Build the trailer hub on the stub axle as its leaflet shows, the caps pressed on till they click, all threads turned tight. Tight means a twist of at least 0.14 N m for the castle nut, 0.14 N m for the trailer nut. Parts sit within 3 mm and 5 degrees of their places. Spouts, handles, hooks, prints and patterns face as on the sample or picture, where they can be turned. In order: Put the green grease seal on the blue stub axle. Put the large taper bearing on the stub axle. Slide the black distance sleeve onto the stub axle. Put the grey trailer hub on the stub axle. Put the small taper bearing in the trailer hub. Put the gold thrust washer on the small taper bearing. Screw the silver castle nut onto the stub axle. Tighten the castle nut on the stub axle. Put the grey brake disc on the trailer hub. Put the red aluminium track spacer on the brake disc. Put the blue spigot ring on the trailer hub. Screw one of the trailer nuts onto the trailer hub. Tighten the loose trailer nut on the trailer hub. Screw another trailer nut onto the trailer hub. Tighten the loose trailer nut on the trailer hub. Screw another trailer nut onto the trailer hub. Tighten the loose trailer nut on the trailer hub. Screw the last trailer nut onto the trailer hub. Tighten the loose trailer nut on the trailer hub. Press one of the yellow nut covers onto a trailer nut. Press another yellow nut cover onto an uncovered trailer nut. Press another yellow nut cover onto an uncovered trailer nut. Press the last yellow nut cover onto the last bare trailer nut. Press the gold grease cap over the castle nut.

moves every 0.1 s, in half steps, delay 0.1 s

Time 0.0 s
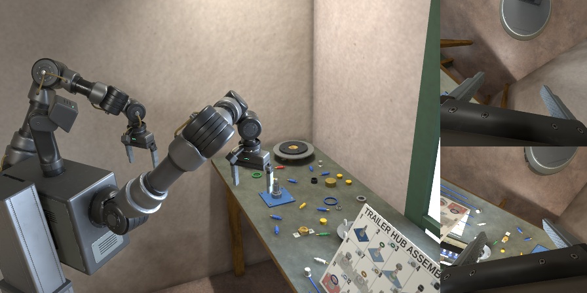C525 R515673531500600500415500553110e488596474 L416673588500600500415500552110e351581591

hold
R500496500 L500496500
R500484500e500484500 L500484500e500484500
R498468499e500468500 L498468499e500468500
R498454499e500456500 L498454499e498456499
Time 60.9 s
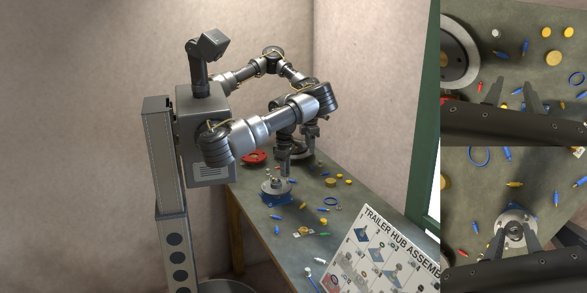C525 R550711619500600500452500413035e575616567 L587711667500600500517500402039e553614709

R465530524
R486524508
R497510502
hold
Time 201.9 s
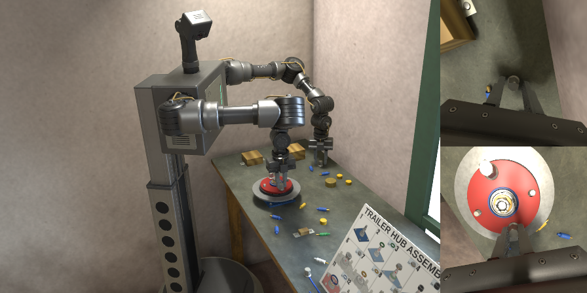C525 R547722611500600500600500507017e549621559 L604740687500600500596500472034e577634729

R498500499499624502500e499522492
R498500499499624502500
R498500499499622502500
R498500499499622502500e500498500
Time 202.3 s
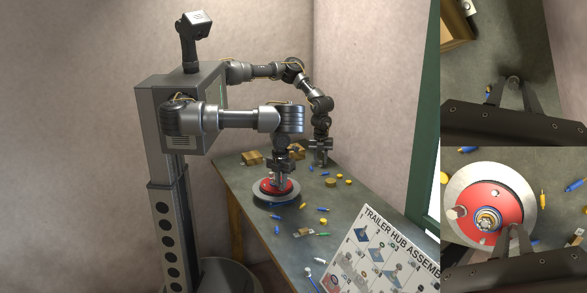C525 R547722611500600500569500428017e549626557 L604740687500600500596500472034e577634728

R498500499499624502500
R497500500499624502500e500502497
R497500500502624501500e500496500
R497500500502622501500
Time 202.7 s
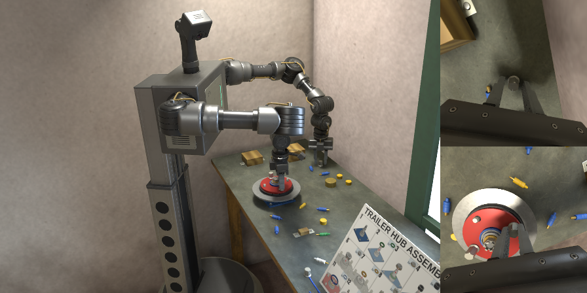C525 R547722611500600500488500401017e549627557 L604740687500600500596500472034e577634728

R497500500500622503500e500504497
R497500500502622501500e500498500
R499500502502622501500
R499500502502624501500e500504497
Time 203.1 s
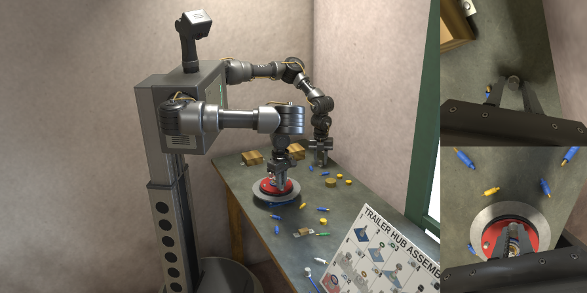C525 R547722611500600500417500444017e549627557 L604740687500600500596500472034e577634728

R499500502502624501500e500498500
R499500502502622501500
R499500502502622501500e500502497
R499500502502616501500e500496503
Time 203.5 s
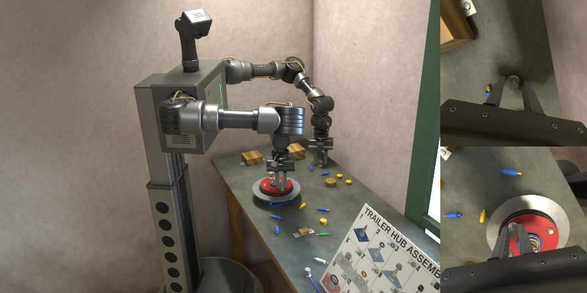C525 R547722611500600500404500528017e548627557 L604740687500600500596500472034e577633728

R499500502500574500500
R499500502500530500500
hold
hold
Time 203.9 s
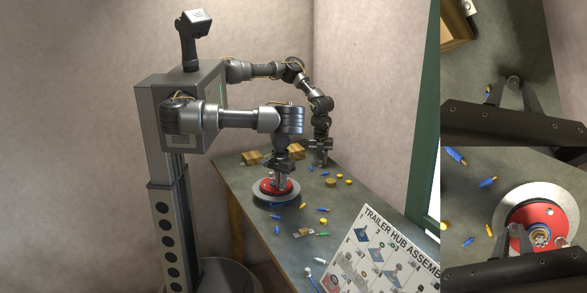C525 R547722611500600500426500567017e549627557 L604740687500600500596500472034e577633728

R500500500502498501510
R500500500502490501500
R500500500500460500500
R500498500500426500500e503480512
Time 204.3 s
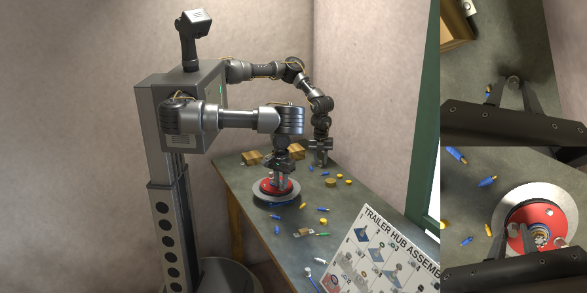C525 R547722611499600500422499563027e548627557 L604740687500600500596500472034e577633728

R500498500500406500500
R500498500501404498500
R500498500501404498500
R498500499500410500500e502480511
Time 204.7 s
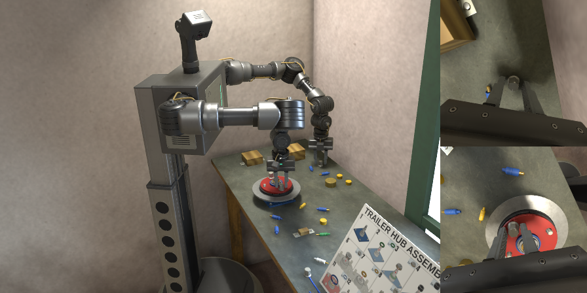C525 R547722611500600500400500504027e549623558 L604740687500600499596499472034e577634729

R500500500500440500500
R500500500500474500483
R500502500500496500500
R500500500500504500500
